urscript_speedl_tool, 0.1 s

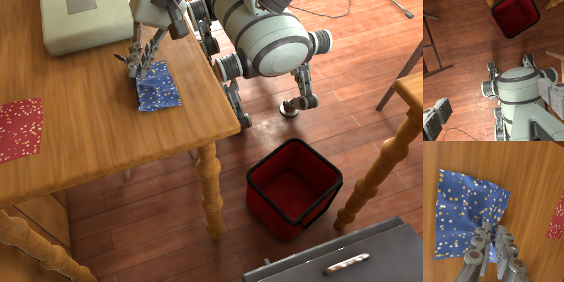R -166 453 498, -44 89 -14, -85 -46 -26, 8. L 371 343 826, 0 100 0, -94 0 -33, 116. Camera 1276, -4 82 57, 100 4 0

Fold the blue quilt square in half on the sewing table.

speedl(in_tool([-0.005, -0.072, -0.026, -0.71, -0.02, 0.03]), a=5) # right
rq_move(240) # right
speedl(in_tool([0.000, 0.000, 0.000, 0.00, 0.00, 0.00]), a=5) # left
rq_move(0) # left
